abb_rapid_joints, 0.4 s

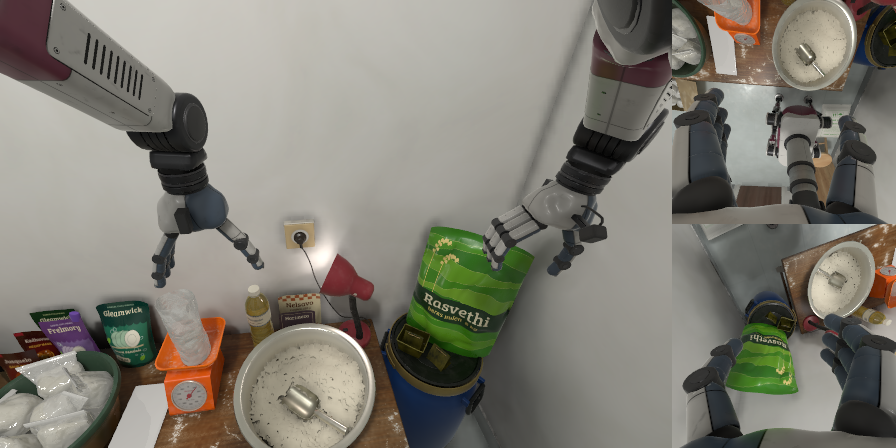R joints 140 -6 -41 98 -132 63 45, 513 -392 583, 4 19 -98, 22 96 19, 94, tips 0 -59 145, 23 53 146, 0 53 146, -23 53 146. L joints 146 -4 12 89 -5 -52 105, 565 141 591, 0 0 -100, 0 -100 0, 126, tips 0 76 145, 23 -74 147, 0 -74 147, -23 -74 147. Torso joints 221. Camera 155 -13 924, 83 -12 -54, -14 -99 0
T_ROB_R: MoveAbsJ [139.8,-5.9,-41.2,97.5,-131.8,63.1,44.6], vmax, fine, tool0;
T_ROB_R: g_MoveTo 94.1;
T_ROB_R: Set_thumb [0.0,-59.2,145.2];
T_ROB_R: Set_index [23.0,52.6,146.4];
T_ROB_R: Set_middle [0.0,52.5,146.4];
T_ROB_R: Set_ring [-23.0,52.5,146.4];
T_ROB_L: MoveAbsJ [145.9,-4.4,11.9,89.3,-4.9,-52.5,104.9], vmax, fine, tool0;
T_ROB_L: g_MoveTo 126.1;
T_ROB_L: Set_thumb [0.0,75.7,144.9];
T_ROB_L: Set_index [23.0,-74.1,146.5];
T_ROB_L: Set_middle [0.0,-74.1,146.5];
T_ROB_L: Set_ring [-23.0,-74.1,146.5];
Set_torso [220.6];

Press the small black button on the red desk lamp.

T_ROB_R: MoveAbsJ [135.6,0.1,-37.2,94.8,-122.0,63.9,52.0], vmax, fine, tool0;
T_ROB_R: g_MoveTo 80.4;
T_ROB_R: Set_thumb [0.0,-50.0,146.4];
T_ROB_R: Set_index [23.0,44.4,146.6];
T_ROB_R: Set_middle [0.0,44.4,146.6];
T_ROB_R: Set_ring [-23.0,44.4,146.6];
T_ROB_L: MoveAbsJ [146.3,-2.3,10.2,90.3,-5.6,-52.1,102.9], vmax, fine, tool0;
